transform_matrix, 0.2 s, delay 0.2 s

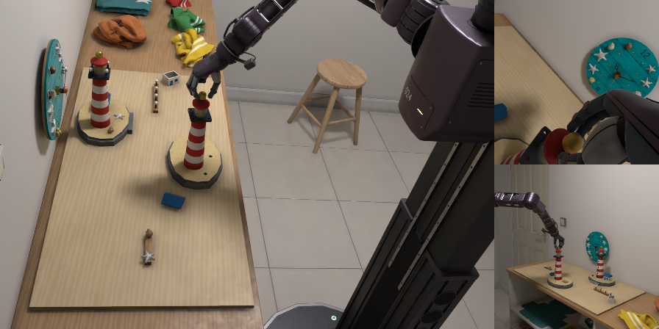R 491 -352 282, -1 0 -100, 99 13 -1, 23, tips 13 21 104, 20 57 105, 5 57 105, -8 34 55, -18 33 50. Base. Camera 669 783 1032, -22 -74 -64, -98 14 17
matrix: -0.127 0.992 -0.014 0.491 0.992 0.127 0.003 -0.352 0.005 -0.013 -1.000 0.282; gripper: 0.023; thumb: 0.013 0.021 0.104; index: 0.020 0.057 0.105; middle: 0.005 0.057 0.105; ring: -0.008 0.034 0.055; little: -0.018 0.033 0.050
base: 0.000 0.000 0.000

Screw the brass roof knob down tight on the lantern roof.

matrix: -0.434 0.901 -0.004 0.493 0.901 0.434 -0.002 -0.355 0.001 -0.005 -1.000 0.283; index: 0.020 0.056 0.105; ring: -0.009 0.034 0.055; little: -0.018 0.034 0.049
